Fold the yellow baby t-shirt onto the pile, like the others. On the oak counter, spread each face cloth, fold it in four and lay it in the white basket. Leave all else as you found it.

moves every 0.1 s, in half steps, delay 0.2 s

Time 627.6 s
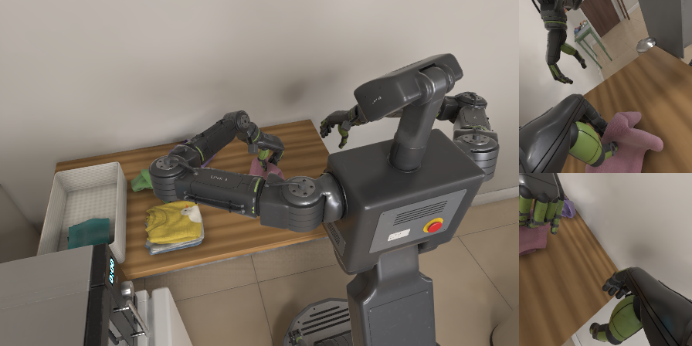C545 R554710501493600506432491573058t515511624i521583625m504583626r488584621l472585609e651673487 L503715476500600500405500470009t515476624i517453624m504452625r487453622l472412610e441658407

L504484500
hold
L501498498
hold
hold
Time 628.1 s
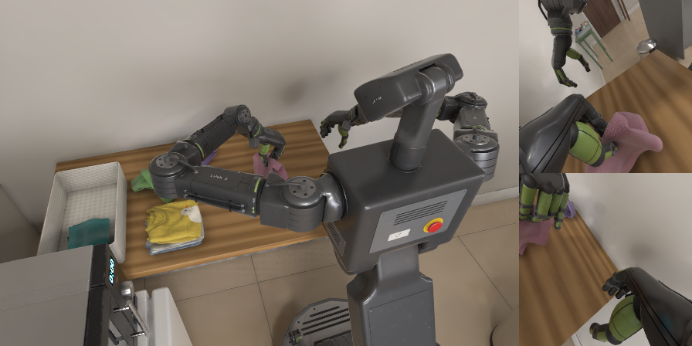C545 R554710501493600506432491573058t515511624i521583625m504583626r488584621l472585609e651673487 L504711476500600500405500470009t515476624i517453624m504452625r487453622l472412610e441657408

hold
hold
hold
hold
hold
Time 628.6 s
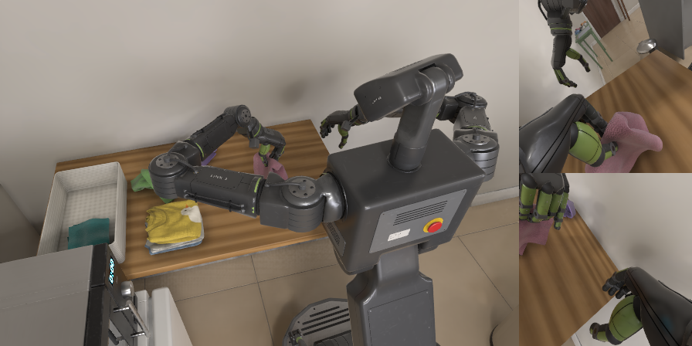C545 R554710501493600506432491573058t515511624i521583625m504583626r488584621l472585609e651673487 L504711476500600500405500470009t515476624i517453624m504452625r487453622l472412610e441657408

hold
hold
hold
hold
hold
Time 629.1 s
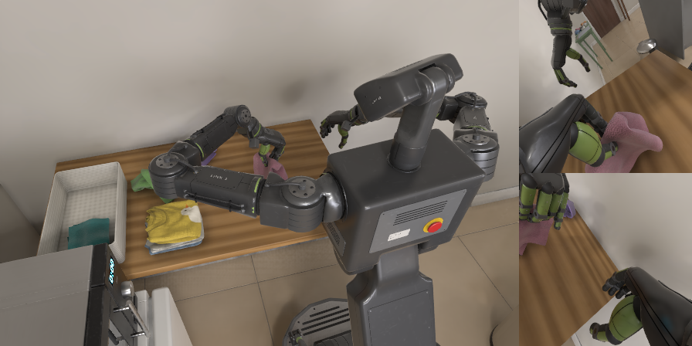C545 R554710501493600506432491573058t515511624i521583625m504583626r488584621l472585609e651673487 L504711476500600500405500470009t515476624i517453624m504452625r487453622l472412610e441657408

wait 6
L495506497501500498500
L487512494501500494500
L484514495501500494500
L484514495501500494500
L484514495503500495500
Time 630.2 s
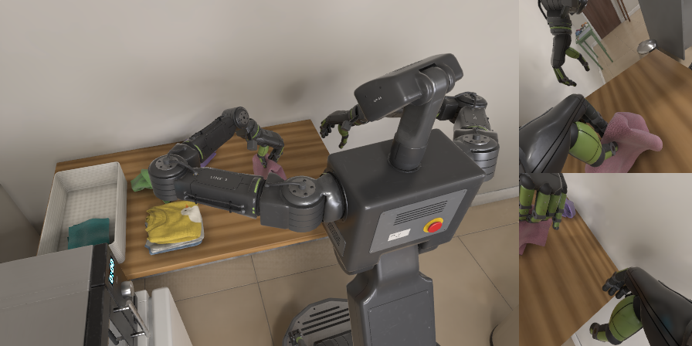C545 R554710501493600506432491573058t515511624i521583625m504583626r488584621l472585609e651673487 L503712476501600500405501470009t515476624i517453624m504452625r487453622l472412610e441658406

L485514493503498495500t501479494
L485514493502500492500
L484514492502500492500
L484512492501500494500
L484510492501500494500
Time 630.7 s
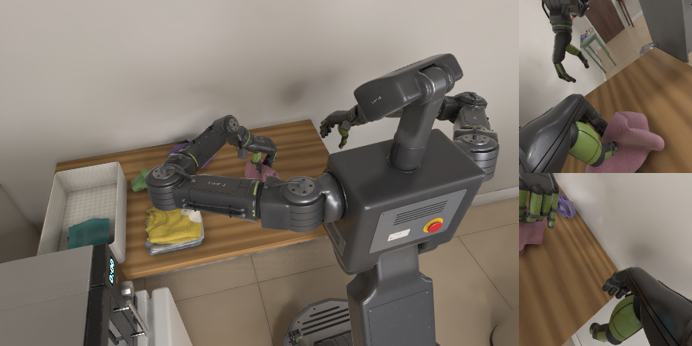C545 R554710501493600506432491573058t515511624i521583625m504583626r488584621l472585609e651673487 L498717475508600503405509470009t515476624i517453624m504452626r487453622l472412610e439661401

L482510491501500494500
L482512491502500492500
L484512492504500493500
L484510492503500495500
L484510492501500494500
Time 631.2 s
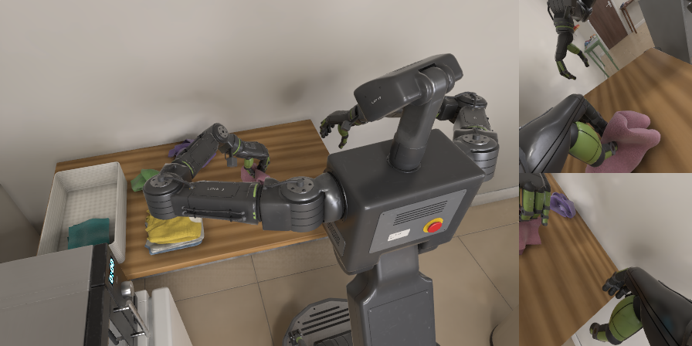C545 R554710501493600506432491573058t515511624i521583625m504583626r488584621l472585609e651673487 L492721473515599504406516470008t515476624i517452624m504452626r487453622l472412610e439664397

L484510492502500492500
L482512491502500492500
L481512493502500492500
L484510492502500492500
L484510492502498492500i502512495
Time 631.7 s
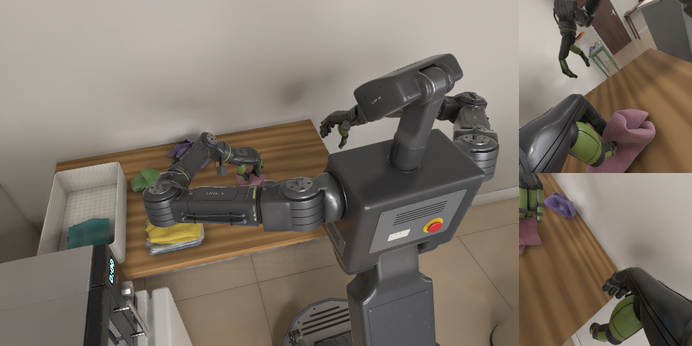C545 R554710501493600506432491573058t515511624i521583625m504583626r488584621l472585609e651673487 L487725472521597507407522471008t515475624i517452624m504452626r487453622l472412610e438666393

L484512492502500492500
L484512492502500492500
L483510494502500492500
L482510491502500492500
L482510491502500492500e500504500
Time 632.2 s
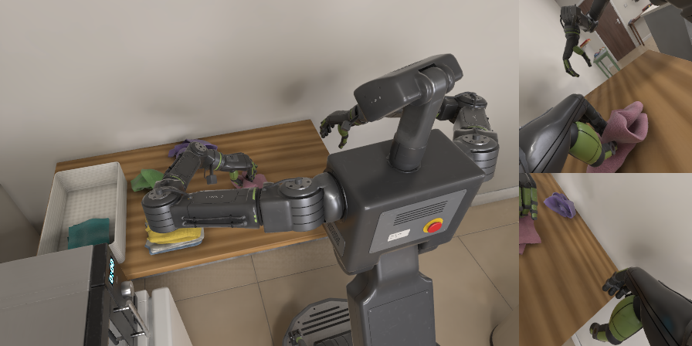C545 R554710501493600506432491573058t515511624i521583625m504583626r488584621l472585609e651673487 L482728470529595509409530471008t515475624i517452625m504452626r487453622l472412610e438668391

L482510491502500492500
L482508491504500493500
L482508491504500493500
L481508493501500494500
L484508492501500494500
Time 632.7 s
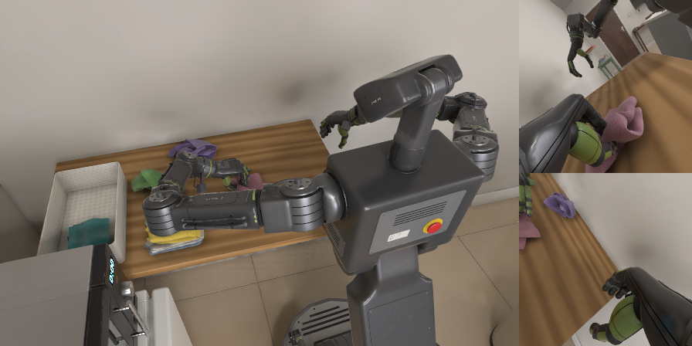C545 R554710501493600506432491573058t515511624i521583625m504583626r488584621l472585609e651673487 L477732468536592512412538472008t515475624i517452625m504452626r487453622l472412610e438670389

L491504495
hold
L501502498
hold
hold
hold
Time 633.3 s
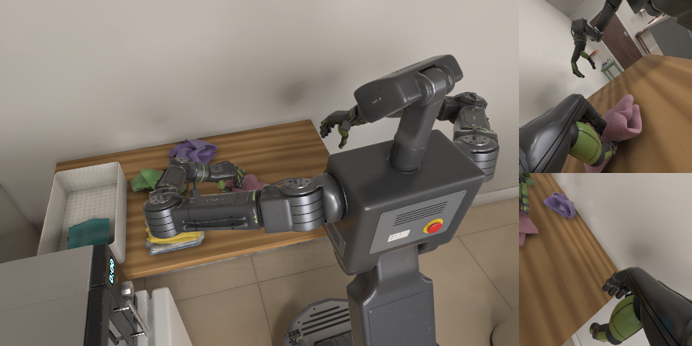C545 R554710501493600506432491573058t515511624i521583625m504583626r488584621l472585609e651673487 L473733467540591513414542473008t515475624i517452625m504452626r487452622l472412610e439671389

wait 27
L498500496498500503500t501482496i502510496m500504497r500498500
L496498495497500505500t500492498i503497500m499491499r499487501l500502500
L496496495498500508500t500503501i503479502m500478500r499475502l500508500
L498494496498500508500t500508501i502475501m500476500r499473501l501508500
L499492497498500508500t499510501i502477499m501481499r501485499l500505499
L498490499498500508500t500506500i501488498m500491499r501494498l500499499
L498490499498500508500i500497499m500498500l500500499
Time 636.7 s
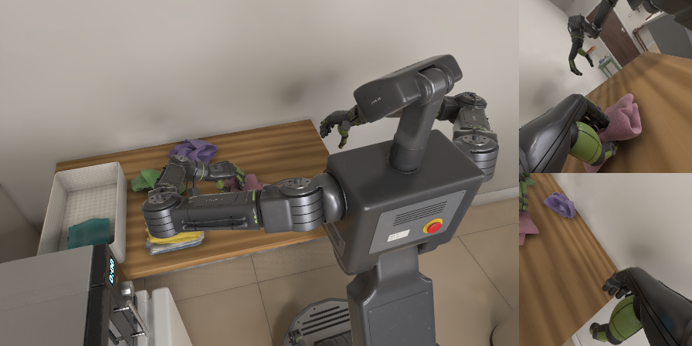C545 R554710501493600506432491573058t515511624i521583625m504583626r488584621l472585609e651673487 L472733467536593511412538472029t515477624i520434627m504432626r486429624l472420610e438670389

L499490497499500506500
L499492497499500506500
L499492497499500506500
hold
L501496498499500502500
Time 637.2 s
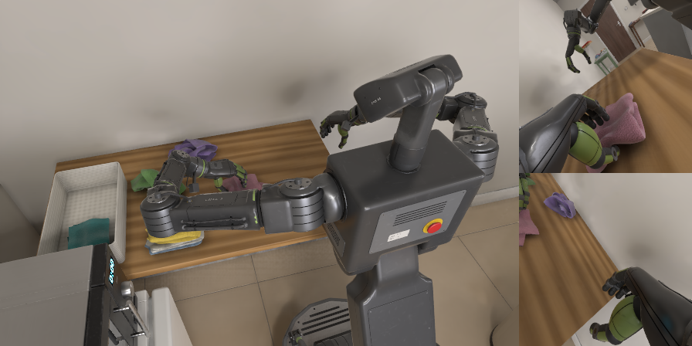C545 R554710501493600506432491573058t515511624i521583625m504583626r488584621l472585609e651673487 L471731466530595510409531471044t515483624i521424625m504424626r487423622l472421609e438668388

Lt500499500
L503496499
L503492499499498502500
L504474500496498510500
L504456500496496518500
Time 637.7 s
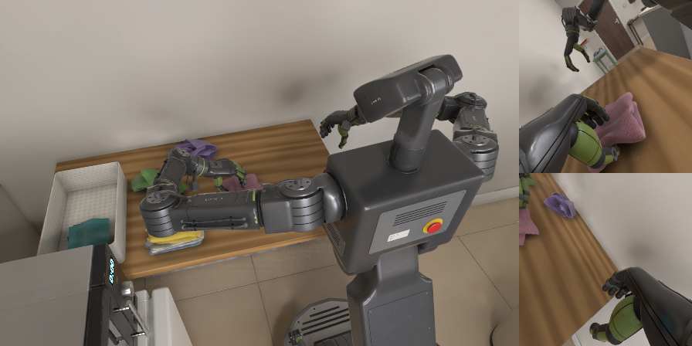C545 R554710501493600506432491573058t515511624i521583625m504583626r488584621l472585609e651673487 L470731466528596509409529471044t515483624i521424625m504424626r487423622l472421609e438668388

L506456501493494524500
L509464505490494524500e498476503
L517474515490492524500e500480523
L524480526490490524500e502484534
L533486534489490526500
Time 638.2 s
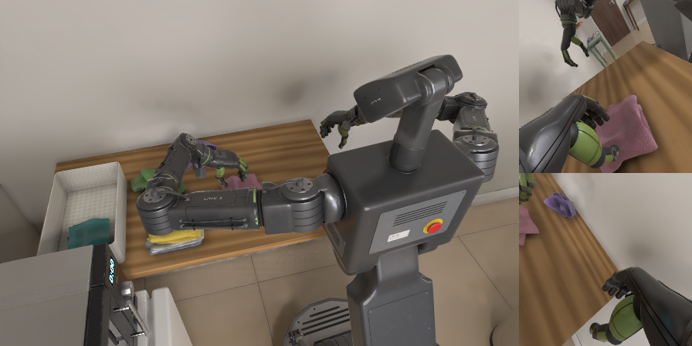C545 R554710501493600506432491573058t515511624i521583625m504583626r488584621l472585609e651674487 L470722467512599504407512466043t515482624i521424625m504424626r487423622l472421609e437663387

L538488537489490526500
L537494535490488524500
L535498531492488521500
L536504529491488518500
L537510527491488518500
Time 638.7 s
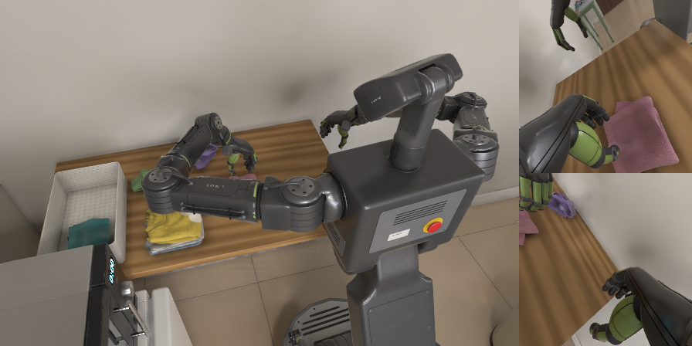C545 R554710501494600506432491573058t515511624i521583625m504583626r488584621l472585609e651673487 L477719476488599493411486457043t515482624i521424625m504424626r487423622l472421609e439659400

L535516526490488520500
L534516525491490518500e525490562
L521510515495494509500
L510502504499498502500
L502498497
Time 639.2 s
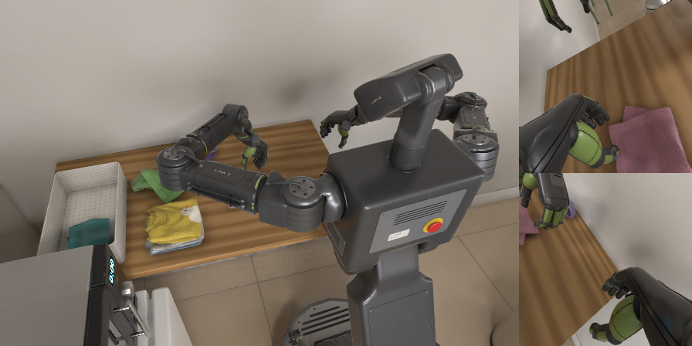C545 R554710501493600507432491573058t515511624i521583625m504583626r488584621l472585609e651673487 L486723483472594482420467450043t515482624i521424625m504424626r487423622l472421609e444657416

hold
hold
hold
L502508504498494503500t500496500i500504500m500505500r500505500l500505500
L504516509497488505500
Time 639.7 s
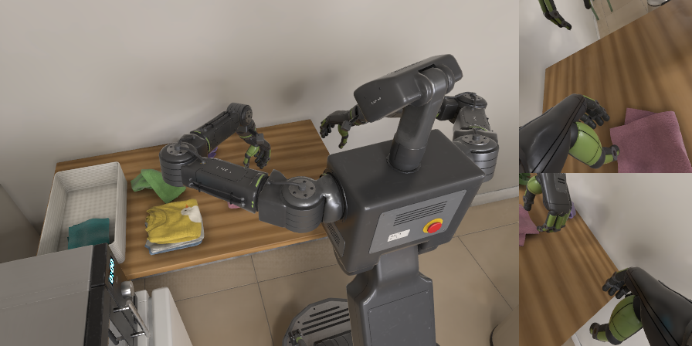C545 R554710501493600507432491573058t515511624i521583625m504583626r488584621l472585609e651673487 L487723484471594481421466449043t515482624i521424625m504424626r487423622l472421609e445657417

L503518511497486505500t500499500i501500500m500501500
L504518509497486505500t500493499i500502500m500501499r500501500
L503518507496486507500t499500500i500499500m500501500
L502518504496488507500t500495499i500503500m500503500
L502518501498492503500t500502500i500501500m500501500
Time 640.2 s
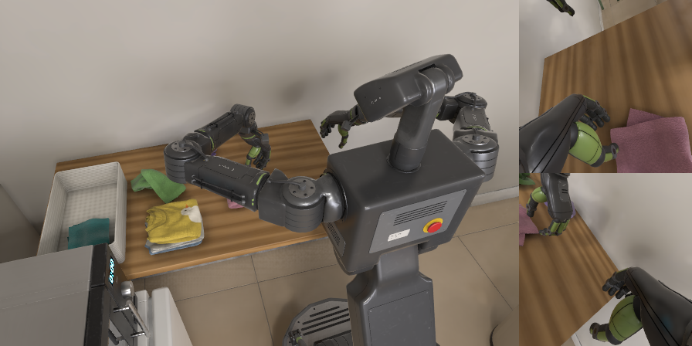C545 R554710501493600506432491573058t515511624i521583625m504583626r488584621l472585609e651673487 L487727486470592476428462443036t515478624i521426625m504427625r487428622l472426609e447658421

L499518497499494502500m500499500
L499520494m500499500
L499518494
L498510496
hold
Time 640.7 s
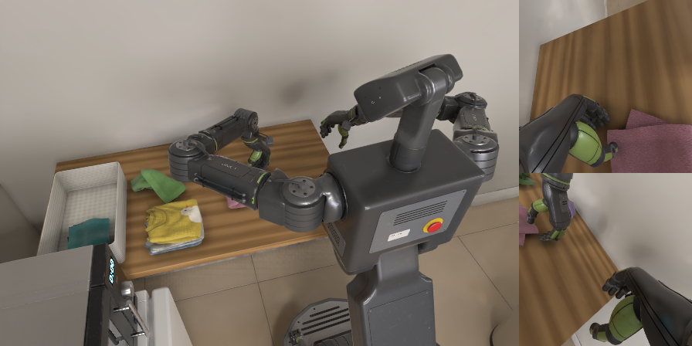C545 R554710501493600506432491573058t515511624i521583625m504583626r488584621l472585609e651673487 L487733486469591471433458439034t515478624i521428625m504429625r487428622l472426609e448660423

hold
hold
L499496494
L494496491
L490498489
L491498488
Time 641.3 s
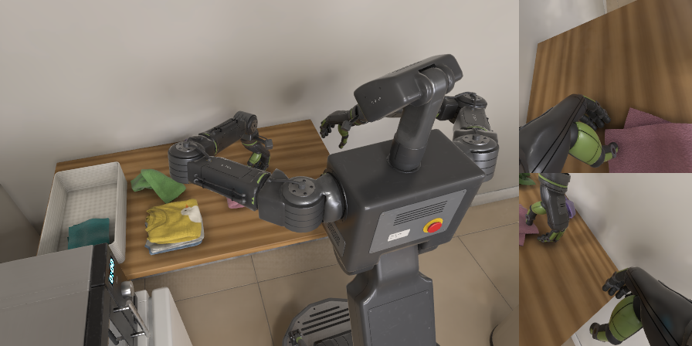C545 R554710501493600506432491573058t515511624i521583625m504583626r488584621l472585609e651673487 L487734486469591471433458439034t515478624i521428625m504429625r487428622l472426609e448661423

L493498489
L492498490
L490498489
L491498488
L493498489
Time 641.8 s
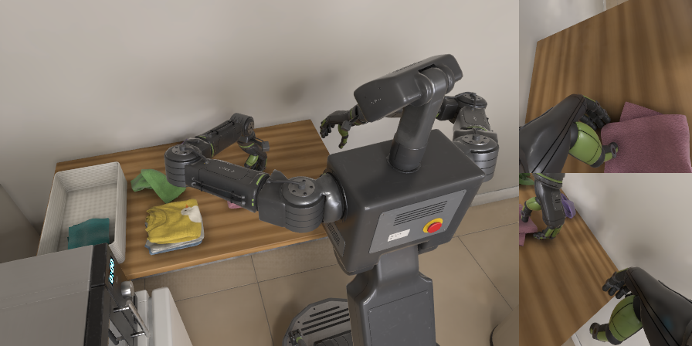C545 R554710501493600506432491573058t515511624i521583625m504583626r488584621l472585609e651673487 L484734483469591471433458439034t515478624i521428625m504429625r487428622l472426609e446661420

L492498490
hold
hold
hold
Lt500496500i500504500m500505500r500505500l500505500
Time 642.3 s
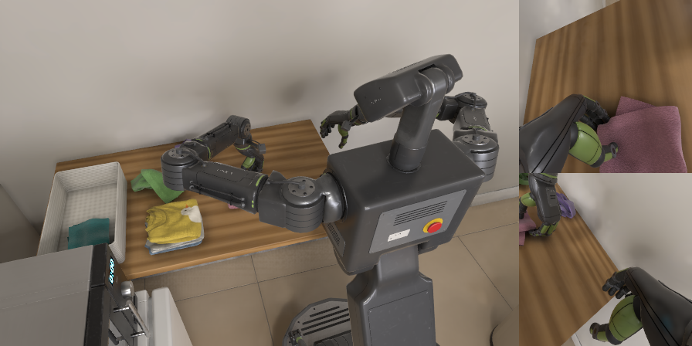C545 R554710501493600506432491573058t515511624i521583625m504583626r488584621l472585609e651673487 L481734481469591471433458439034t515478624i521428625m504429625r487428622l472426609e445661417

L504498500
Lt500496500i500504500m500505500r500505500l500505500
L504498500t500497500i500504500m500505500r500505500l500505500
Lt500497500i500504500m500505500r500505500l500505500
L504496500t500496500i500504500m500505500r500505500l500505500
L503496502t500496500i500504500m500505500r500505500l500505500
